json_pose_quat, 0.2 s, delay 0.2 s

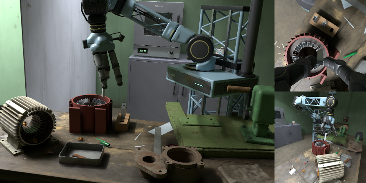R 626 83 234, -15 -6 -99, 8 99 -8, 11, tips 0 -18 175, 30 103 173, 0 16 177, -30 107 171. Camera 1069 1129 505, -48 -83 -28, -87 49 5
{"arm": {"position": [0.626, 0.083, 0.234], "rotation": [0.075, -0.044, -0.996, 0.034], "gripper": 0.011, "thumb": [0.000, -0.018, 0.175], "index": [0.030, 0.103, 0.173], "middle": [0.000, 0.016, 0.177], "ring": [-0.030, 0.107, 0.171]}}

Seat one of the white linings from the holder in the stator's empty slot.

{"arm": {"position": [0.666, 0.057, 0.234], "rotation": [0.079, -0.357, -0.931, 0.008], "gripper": 0.000, "thumb": [0.000, -0.012, 0.173], "index": [0.030, 0.099, 0.174], "middle": [0.000, 0.005, 0.173], "ring": [-0.030, 0.099, 0.175]}}
